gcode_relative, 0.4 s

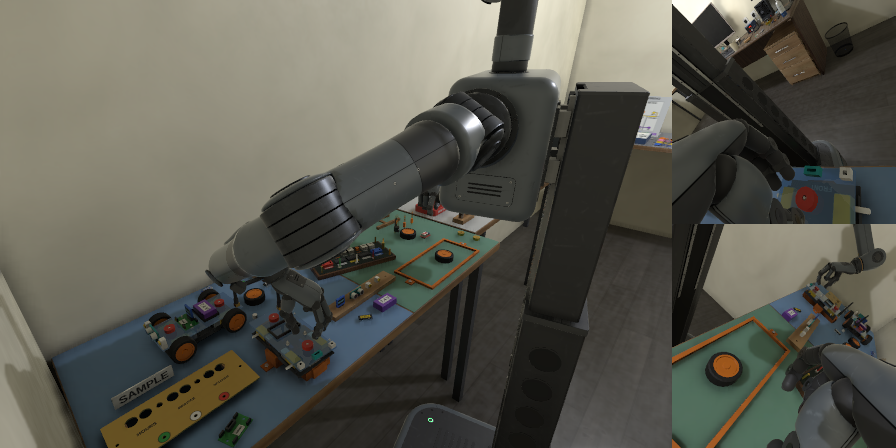R 267 -369 122, 0 1 -100, 12 99 1, 31, tips 17 14 109, 27 79 110, 6 44 75, -13 40 67. L 338 311 102, 1 0 -100, 93 36 0, 28, tips 16 -24 123, 26 -69 125, 6 -69 125, -13 -40 67. Base. Camera -37 802 632, 46 -78 -42, -87 -49 -4

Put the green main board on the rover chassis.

T2 G91 G1 X-4.7 Y2.6 Z-12.7 A0.0 B-0.2 C-0.7 S28.1
